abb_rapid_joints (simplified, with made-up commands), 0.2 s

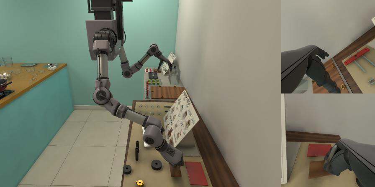R joints 0 40 69 54 -33 13, 458 -570 92, 16 31 -94, 88 -48 0, 9, tips 15 34 124, 21 57 126, 5 59 125, -12 42 57, -28 39 52. L joints 7 3 131 3 -101 2, 449 280 335, 0 0 -100, -100 0 0, 96, tips 15 12 123, 26 -105 124, 5 -106 125, -16 -106 122, -40 -102 103. Torso joints 683. Base. Camera 307 -1250 788, -5 91 -41, 100 5 0
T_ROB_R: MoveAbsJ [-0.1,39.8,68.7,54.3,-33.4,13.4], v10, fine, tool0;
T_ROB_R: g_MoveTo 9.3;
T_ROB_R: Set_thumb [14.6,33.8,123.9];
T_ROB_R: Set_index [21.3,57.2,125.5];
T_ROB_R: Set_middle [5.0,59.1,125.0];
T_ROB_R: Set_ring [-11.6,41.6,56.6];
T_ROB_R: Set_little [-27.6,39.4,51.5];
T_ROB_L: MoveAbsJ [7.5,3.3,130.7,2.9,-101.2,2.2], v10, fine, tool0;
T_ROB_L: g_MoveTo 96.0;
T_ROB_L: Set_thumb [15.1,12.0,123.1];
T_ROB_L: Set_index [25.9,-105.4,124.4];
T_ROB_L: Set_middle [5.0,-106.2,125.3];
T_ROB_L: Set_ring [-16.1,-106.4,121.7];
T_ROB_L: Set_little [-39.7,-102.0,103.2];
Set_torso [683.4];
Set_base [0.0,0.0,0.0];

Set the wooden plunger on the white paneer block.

T_ROB_R: MoveAbsJ [-0.9,40.5,70.2,53.8,-33.8,15.0], v30, fine, tool0;
T_ROB_R: g_MoveTo 0.0;
T_ROB_R: Set_thumb [17.6,55.7,116.0];
T_ROB_R: Set_index [20.3,45.5,120.9];
T_ROB_R: Set_middle [5.0,49.5,120.5];
T_ROB_R: Set_ring [-11.6,42.2,55.8];
T_ROB_R: Set_little [-27.5,40.2,50.8];
T_ROB_L: MoveAbsJ [7.5,3.2,130.7,2.8,-101.1,2.1], v10, fine, tool0;
T_ROB_L: Set_thumb [15.0,12.0,123.1];
